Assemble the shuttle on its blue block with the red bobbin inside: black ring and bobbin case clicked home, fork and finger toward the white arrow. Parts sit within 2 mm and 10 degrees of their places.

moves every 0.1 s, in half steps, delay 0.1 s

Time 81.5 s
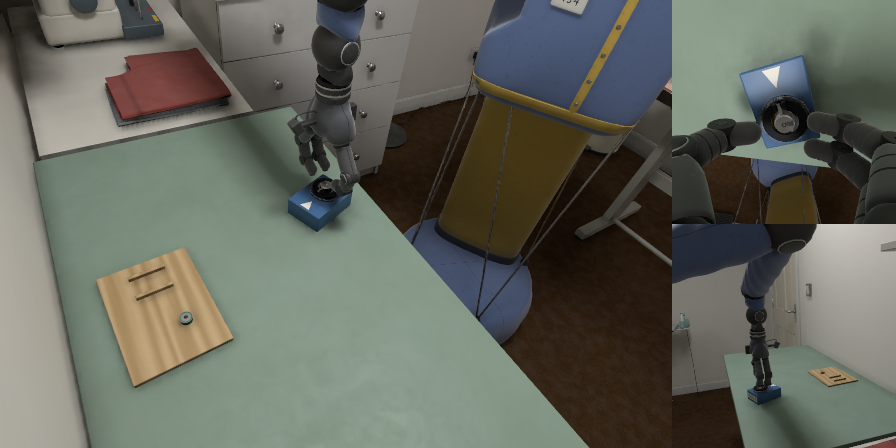C546 R510639414503600496446505584044t500466659i515532660m485532660e459517507

R504420501487502510500e505470538
R504416501480502517500e504470548
R506418503475500520500e504478554
R507426504472500523500e502486552
R506438506471502525500e501494545
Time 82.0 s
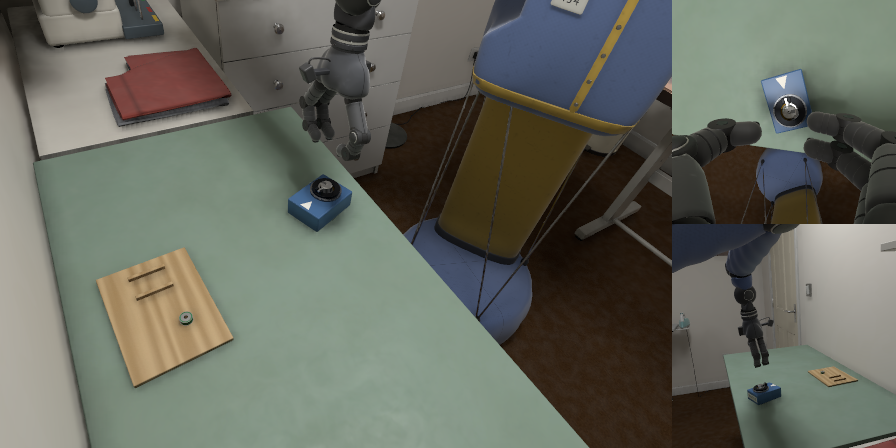C546 R510618414492598482446511583044t500466659i515532660m485532660e460509517

R504460504471502525500e499502535
R507478501473500522500e500500523
R515492493482498513500e510466504
R520500488492496506500e524426490
R513500493497498503500e535404492
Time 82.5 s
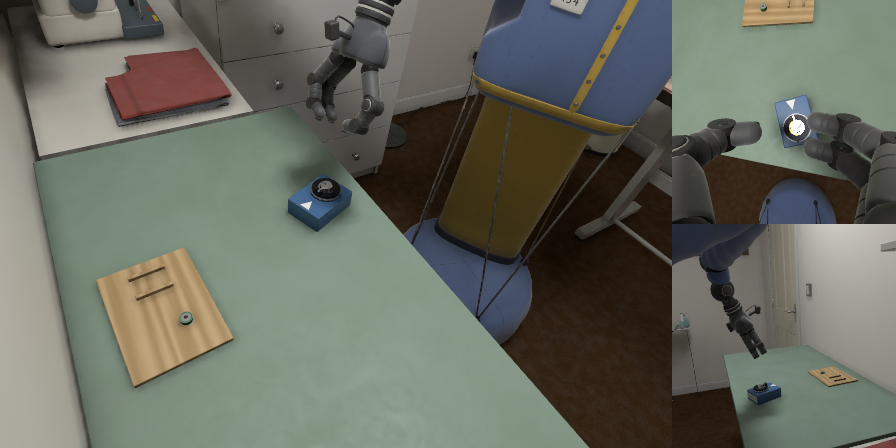C546 R511609414475588460443520580044t500466659i515532660m485532660e462504522

R503496503497500503500e543402505
R489492511497504503500e544406515
R489492511e529442517
R494494506e510482515
R501498501500500500500e497504511
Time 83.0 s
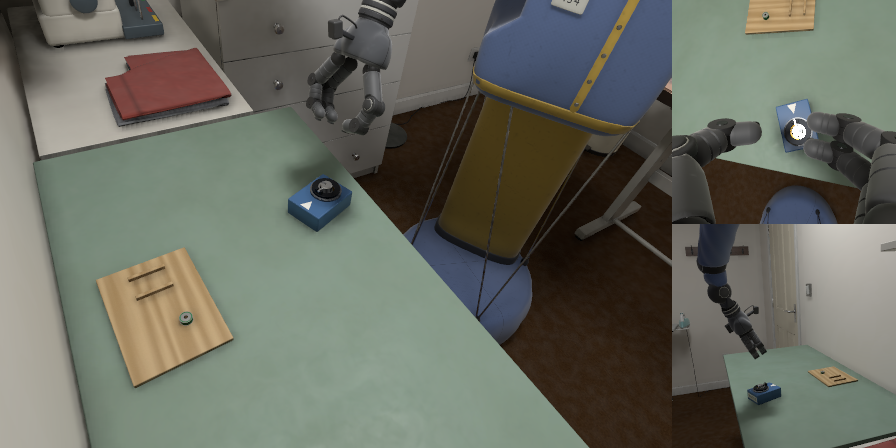C546 R510609414472586457443521580044t500466659i515532660m485532660e473479520

Re494510506
hold
hold
hold
hold
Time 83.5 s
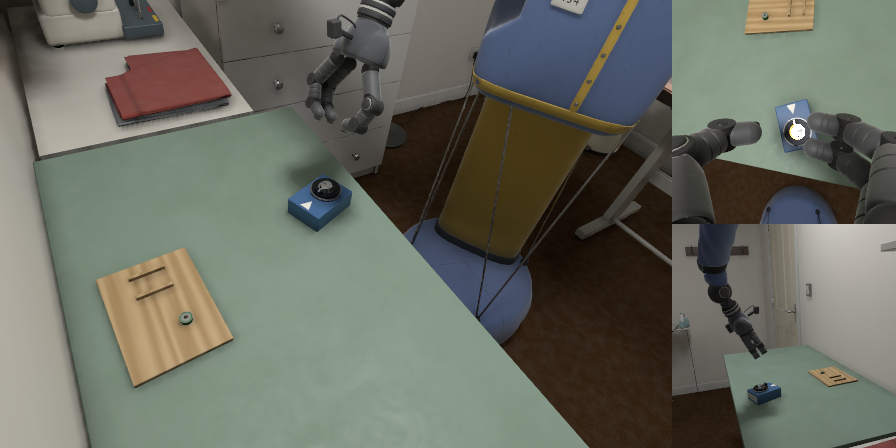C546 R510609414472586457443521580044t500466659i515532660m485532660e473478520

hold
hold
hold
hold
hold
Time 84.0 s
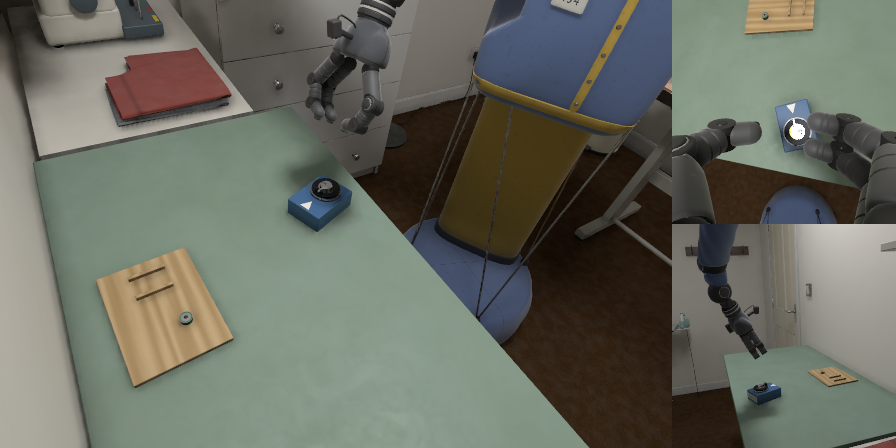C546 R510609414472586458443521580044t500466659i515532660m485532660e473478520

hold
hold
hold
hold
hold
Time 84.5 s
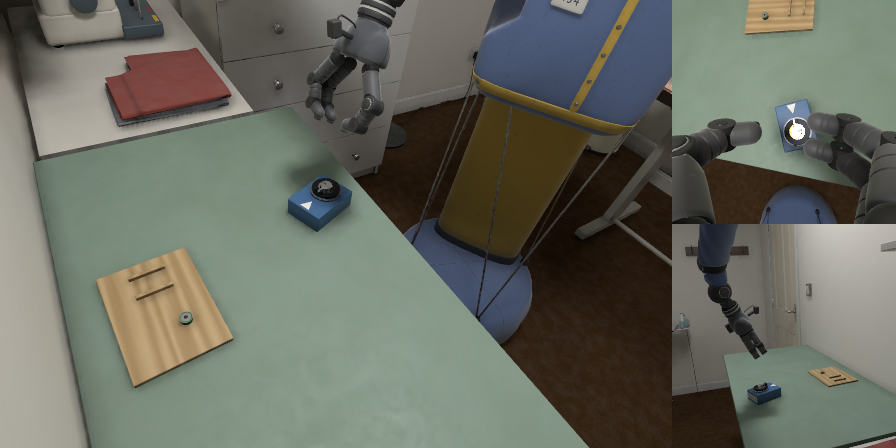C546 R510609414472586458443521580044t500466659i515532660m485532660e473478520

done
